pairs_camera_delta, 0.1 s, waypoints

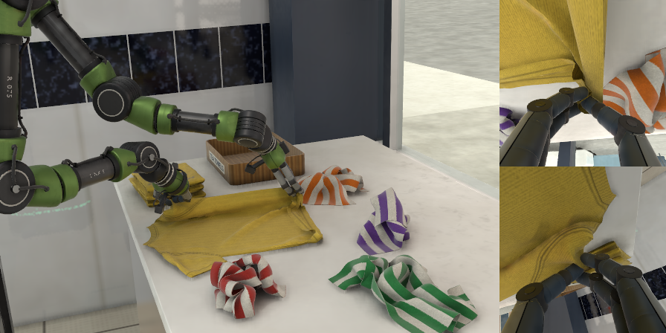R -201 84 1652, -7 39 92, -97 -23 3, 0, tips 0 -7 144, 12 5 147, -12 -4 144. L 122 61 1694, 53 80 29, 4 -37 93, 0, tips 0 6 146, 12 -2 147, -12 -6 148. Base. Camera 644, -5 -95 -30

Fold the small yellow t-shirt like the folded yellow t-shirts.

R: position x=+1 y=+10 z=-11 rotation rx=+0.4 ry=-0.1 rz=+0.4 thumb thumb_x=+0 thumb_y=+22 thumb_z=-12 index index_x=+0 index_y=-20 index_z=-10 middle middle_x=+0 middle_y=-12 middle_z=-7 | L: position x=+5 y=+10 z=-14 rotation rx=-0.8 ry=-0.9 rz=-1.9 thumb thumb_x=+0 thumb_y=-26 thumb_z=-15 index index_x=+0 index_y=+19 index_z=-10 middle middle_x=+0 middle_y=+23 middle_z=-12
